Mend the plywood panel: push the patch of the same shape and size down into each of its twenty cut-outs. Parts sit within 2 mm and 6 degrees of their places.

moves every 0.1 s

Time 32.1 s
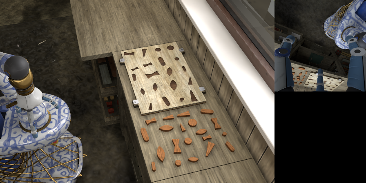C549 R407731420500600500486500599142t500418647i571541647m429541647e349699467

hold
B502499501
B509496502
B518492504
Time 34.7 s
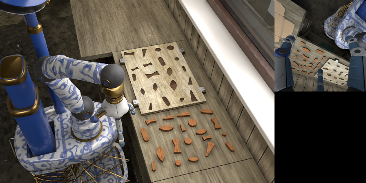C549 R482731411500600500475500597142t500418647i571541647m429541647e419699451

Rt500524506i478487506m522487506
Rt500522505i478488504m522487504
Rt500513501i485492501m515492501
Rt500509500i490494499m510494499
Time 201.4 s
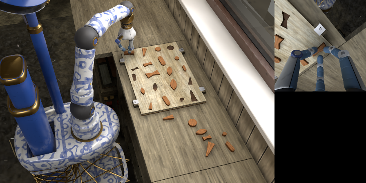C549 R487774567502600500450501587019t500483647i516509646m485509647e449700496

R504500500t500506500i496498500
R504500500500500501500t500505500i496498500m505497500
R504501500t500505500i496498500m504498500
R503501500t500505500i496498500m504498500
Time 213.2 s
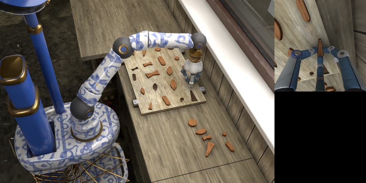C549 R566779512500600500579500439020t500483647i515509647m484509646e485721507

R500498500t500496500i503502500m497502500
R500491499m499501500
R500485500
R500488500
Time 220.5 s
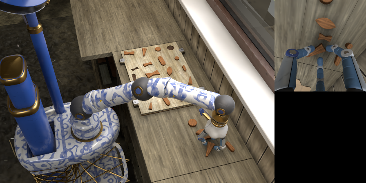C549 R578778423500600500600500506037t500474646i523513647m477513647e507734458

R500505501500498500500
R499510501500497500500
R499510501
R500506500
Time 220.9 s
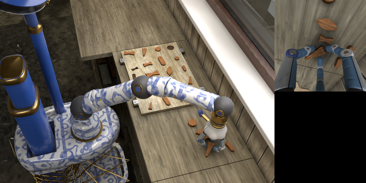C549 R578781424500600500600500509037t500474646i523513647m477513647e506733459

R500503500
R500501500
hold
hold
Rt500507500i495497500m506496500
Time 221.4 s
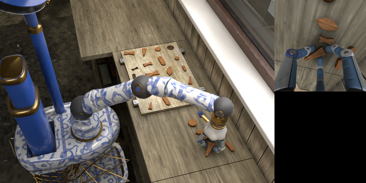C549 R578782424500600500600500509037t500474646i523513647m477513647e506733460

hold
hold
Rm503499500
Rt500503500m504499499
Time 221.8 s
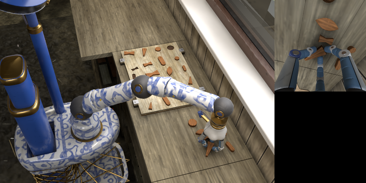C549 R578782424500600500600500509026t500480647i519510647m482510647e506733460

Rt500504500m505498499
Rt500505499m506496498
Rm506495498
Rt500504498i498500499m506494497
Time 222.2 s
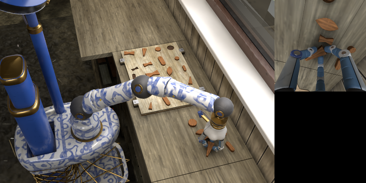C549 R578782424500600500600500509024t500481647i519511647m483511647e506733460

Ri497500498m506492496
hold
hold
R500491500
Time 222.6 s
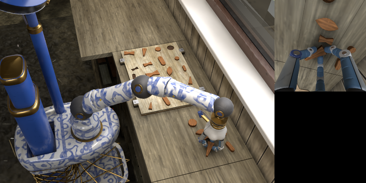C549 R578782424500600500600500509024t500481647i518511646m484510647e506733460

R500482501500501500500
R498480506500505500500
R497482513500510500500
R497486520500516501500
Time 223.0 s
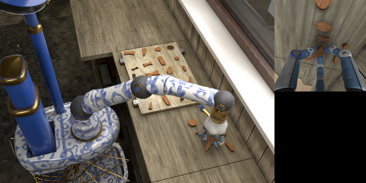C549 R577775427500600500600500501024t500480647i518511646m483510647e506732460

R497491522500521501500
R496495524500526500500
R495497525500530500500
R496497525500532500500e494493524
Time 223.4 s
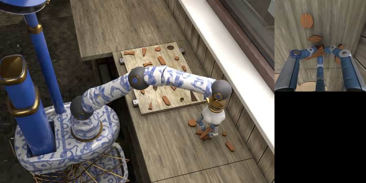C549 R576772437500600500593500464024t500480647i518511646m483509647e503727468

R496498524500533500500
R496499525500533501500
R496499524500533501500
R496500525500532500500
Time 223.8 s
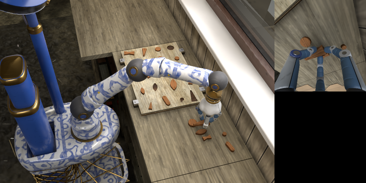C549 R574772447500600500564500423024t500480647i518511646m483509647e501725477

R495499525500532500500
R495499525500533500500
R496500524500533500500
R496500524500532501500
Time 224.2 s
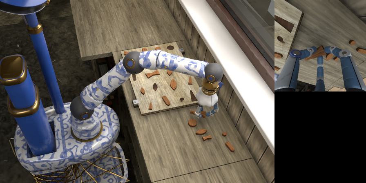C549 R572771458500600500520500402024t500480647i518511646m483509647e497722486

R496500524500532501500e495502520
R496500525500533500500
R495500525499533500500
R495501524499532501500
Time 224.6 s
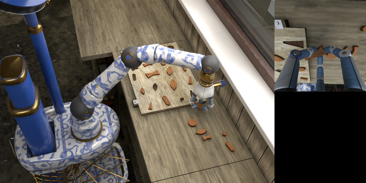C549 R570772469500600500471500404024t500480647i518511646m483509647e494723494

R496501524500532500500
R496502524500530500500
R496503524500526500500
R496506524500521500500
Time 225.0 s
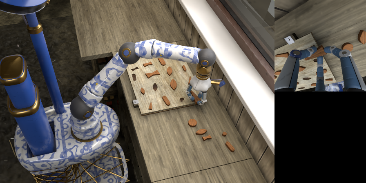C549 R569773480500600500433500426024t500480647i518511646m483509647e492723501

R496508522500515500500e494505517
R497508514500510500500
R499507506500506500500
R500503502
